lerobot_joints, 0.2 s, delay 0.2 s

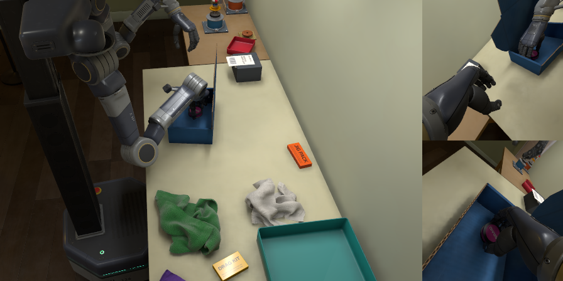R joints 46 27 -78 98 48 -71 -35, 405 -21 19, 0 0 -100, 31 95 0, 52, tips 15 14 124, 21 81 125, 4 81 125, -12 75 122, -27 77 109. L joints 55 31 -36 105 58 -105 -27, 427 245 151, -13 -16 -98, -78 62 0, 40, tips 15 -20 124, 21 -74 125, 4 -75 125, -12 -75 122, -28 -77 109. Torso joints 615. Base. Camera 140 -1222 1034, 19 70 -69, 96 -26 0
{"right_j1.pos": 45.7, "right_j2.pos": 26.6, "right_j3.pos": -78.5, "right_j4.pos": 98.0, "right_j5.pos": 47.5, "right_j6.pos": -71.4, "right_j7.pos": -35.3, "right_grip.pos": 54, "right_thumb_x.pos": 15.1, "right_thumb_y.pos": 14.0, "right_thumb_z.pos": 124.1, "right_index_x.pos": 20.6, "right_index_y.pos": 80.8, "right_index_z.pos": 125.1, "right_middle_x.pos": 4.0, "right_middle_y.pos": 80.7, "right_middle_z.pos": 125.3, "right_ring_x.pos": -12.4, "right_ring_y.pos": 74.7, "right_ring_z.pos": 122.1, "right_little_x.pos": -27.0, "right_little_y.pos": 76.9, "right_little_z.pos": 109.2, "left_j1.pos": 55.4, "left_j2.pos": 30.7, "left_j3.pos": -35.5, "left_j4.pos": 104.9, "left_j5.pos": 57.8, "left_j6.pos": -105.4, "left_j7.pos": -27.1, "left_grip.pos": 42, "left_thumb_x.pos": 15.5, "left_thumb_y.pos": -19.5, "left_thumb_z.pos": 124.1, "left_index_x.pos": 20.9, "left_index_y.pos": -74.0, "left_index_z.pos": 125.4, "left_middle_x.pos": 4.4, "left_middle_y.pos": -74.7, "left_middle_z.pos": 125.2, "left_ring_x.pos": -12.4, "left_ring_y.pos": -74.5, "left_ring_z.pos": 121.6, "left_little_x.pos": -27.5, "left_little_y.pos": -76.6, "left_little_z.pos": 109.0, "t1.pos": 615.4, "forward.pos": 0.0, "left.pos": 0.0, "turn_left.pos": 0.0}

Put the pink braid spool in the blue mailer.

{"right_j1.pos": 46.1, "right_j2.pos": 26.2, "right_j3.pos": -78.8, "right_j4.pos": 98.0, "right_j5.pos": 47.2, "right_j6.pos": -71.3, "right_j7.pos": -35.6, "right_grip.pos": 61, "right_thumb_x.pos": 14.9, "right_thumb_y.pos": 9.9, "right_thumb_z.pos": 124.3, "right_index_x.pos": 20.7, "right_index_y.pos": 84.7, "right_index_z.pos": 125.3, "right_middle_x.pos": 3.8, "right_middle_y.pos": 84.4, "right_middle_z.pos": 125.4, "right_ring_x.pos": -12.4, "right_ring_y.pos": 78.8, "right_ring_z.pos": 122.1, "right_little_x.pos": -27.0, "right_little_y.pos": 81.0, "right_little_z.pos": 109.2, "left_j1.pos": 55.4, "left_j2.pos": 30.8, "left_j3.pos": -35.5, "left_j4.pos": 104.9, "left_j5.pos": 57.8, "left_j6.pos": -105.4, "left_j7.pos": -27.1, "left_grip.pos": 41, "left_thumb_x.pos": 15.4, "left_thumb_y.pos": -19.6, "left_thumb_z.pos": 124.1, "left_index_x.pos": 20.8, "left_index_y.pos": -73.8, "left_index_z.pos": 125.3, "left_middle_x.pos": 3.9, "left_middle_y.pos": -74.3, "left_middle_z.pos": 125.1, "left_ring_x.pos": -12.3, "left_ring_y.pos": -74.1, "left_ring_z.pos": 121.8, "left_little_x.pos": -27.6, "left_little_y.pos": -76.6, "left_little_z.pos": 108.9, "t1.pos": 615.4, "forward.pos": 0.0, "left.pos": 0.2, "turn_left.pos": 0.0}
